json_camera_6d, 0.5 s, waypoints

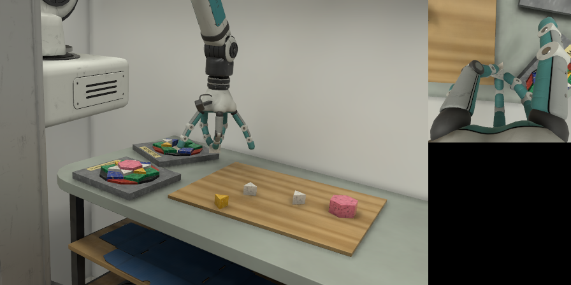R 2 0 1209, -6 96 27, -14 -28 95, 15, tips 0 -16 146, 95 -31 143, 9 12 146, -9 12 146, -95 -31 142. Base. Camera 416, 7 -96 -27
{"arm": {"position": [0.002, 0.000, 1.209], "rotation": [-0.988, -0.018, -0.156, -0.145, -0.278, 0.950], "gripper": 0.015, "thumb": [0.000, -0.016, 0.146], "index": [0.095, -0.031, 0.143], "middle": [0.009, 0.012, 0.146], "ring": [-0.009, 0.012, 0.146], "little": [-0.095, -0.031, 0.142]}, "base": [0.000, 0.000, 0.000]}

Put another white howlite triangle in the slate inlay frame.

{"arm": {"position": [-0.067, -0.034, 1.311], "rotation": [-0.992, -0.029, -0.120, -0.108, -0.278, 0.955], "gripper": 0.001, "thumb": [0.000, -0.009, 0.142], "index": [0.090, -0.030, 0.145], "middle": [0.004, 0.005, 0.142], "ring": [-0.004, 0.007, 0.142], "little": [-0.089, -0.029, 0.145]}, "base": [0.000, 0.000, 0.000]}
